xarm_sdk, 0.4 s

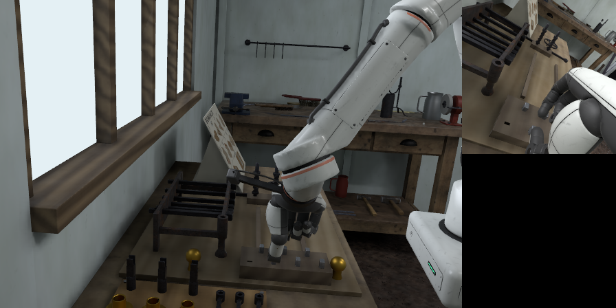R 493 98 68, 9 -10 -99, -5 -99 10, 9, tips 24 45 154, 25 89 157, 9 62 105, -14 57 94, -30 55 85. Base. Camera 476 892 481, 15 -96 -26, -98 -17 5
arm.set_servo_cartesian([492.7, 97.8, 68.1, 174.5, -5.5, -2.2])
arm.set_gripper_position(57)
arm.move_thumb(24.3, 44.9, 154.1)
arm.move_index(24.7, 88.8, 156.7)
arm.move_middle(9.1, 61.7, 105.3)
arm.move_ring(-13.8, 57.2, 93.5)
arm.move_little(-30.5, 55.2, 84.7)
base.move(0.0, 0.0, 0.0)

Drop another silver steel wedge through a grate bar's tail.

arm.set_servo_cartesian([490.1, 99.8, 66.4, 174.9, -5.1, -2.3])
arm.set_gripper_position(55)
arm.move_thumb(24.4, 45.0, 154.0)
arm.move_index(24.0, 89.1, 157.3)
arm.move_middle(9.0, 61.9, 105.5)
arm.move_ring(-13.8, 57.3, 93.7)
arm.move_little(-30.2, 55.2, 84.7)
